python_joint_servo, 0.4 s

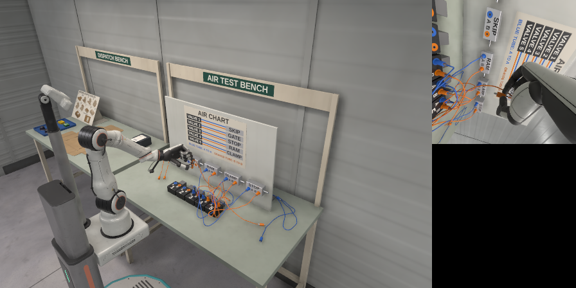R joints -19 -9 143 -127 58 48, 567 -61 1129, 38 -85 -37, 92 38 8, 0, tips 25 51 154, 26 79 156, 9 64 89, -14 61 79, -32 60 72. Torso joints 547. Base. Camera -437 -1215 2063, 64 61 -46, 68 -73 -2
arm.servo_j([-0.327, -0.163, 2.499, -2.223, 1.004, 0.837])
arm.gripper.move(0.000)
arm.move_thumb(0.025, 0.051, 0.154)
arm.move_index(0.026, 0.079, 0.156)
arm.move_middle(0.009, 0.064, 0.089)
arm.move_ring(-0.014, 0.061, 0.079)
arm.move_little(-0.032, 0.060, 0.072)
torso.move(0.547)
base.move(0.000, 0.000, 0.000)

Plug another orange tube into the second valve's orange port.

arm.servo_j([-0.428, 0.093, 2.506, -2.441, 1.164, 1.088])
arm.move_thumb(0.027, 0.071, 0.144)
arm.move_index(0.030, 0.060, 0.144)
arm.move_middle(0.009, 0.064, 0.088)
arm.move_little(-0.031, 0.060, 0.072)
